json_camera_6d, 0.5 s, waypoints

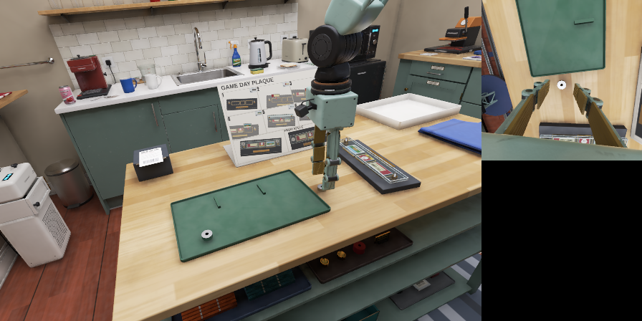R 236 39 707, 10 86 50, -9 -49 87, 67. Camera 464, -9 -86 -50
{"arm": {"position": [0.236, 0.039, 0.707], "rotation": [-0.991, 0.130, -0.034, -0.094, -0.490, 0.867], "gripper": 0.067}}

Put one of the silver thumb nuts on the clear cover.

{"arm": {"position": [0.236, 0.045, 0.711], "rotation": [-0.993, 0.116, -0.035, -0.088, -0.491, 0.867], "gripper": 0.067}}
